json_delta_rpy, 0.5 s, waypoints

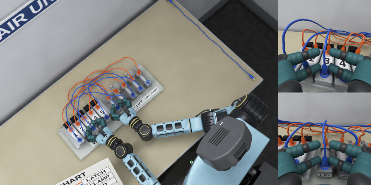R 591 -3 82, 98 -12 -17, -13 -99 0, 14, tips 19 -15 109, 19 15 109, -19 15 109, -19 -15 109. L 619 154 82, 98 2 -18, 2 -100 0, 14, tips 19 15 109, 19 -16 109, -19 -15 109, -19 15 109. Base. Camera 124 274 1703, 24 -23 -94, -78 -62 -4

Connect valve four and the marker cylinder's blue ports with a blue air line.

{"right": {"position": {"x": -47.3, "y": -1.7, "z": 13.6}, "rotation": {"roll": 0.7, "pitch": 0.7, "yaw": 0.1}, "grip": 0.11, "thumb": {"thumb_x": 0.0, "thumb_y": 0.4, "thumb_z": -0.1}, "index": {"index_x": 0.0, "index_y": -0.2, "index_z": 0.1}, "middle": {"middle_x": 0.0, "middle_y": 0.3, "middle_z": -0.1}}, "left": {"position": {"x": -46.1, "y": -1.7, "z": 17.4}, "rotation": {"roll": 0.1, "pitch": -0.7, "yaw": -0.3}, "grip": 0.11, "thumb": {"thumb_x": 0.0, "thumb_y": -0.1, "thumb_z": 0.0}, "index": {"index_x": 0.0, "index_y": 0.4, "index_z": 0.0}, "middle": {"middle_x": 0.0, "middle_y": -0.3, "middle_z": 0.2}, "ring": {"ring_x": 0.0, "ring_y": -0.7, "ring_z": 0.0}}, "base": {"forward": 0.0, "left": 0.1, "turn_left": 0.0}}
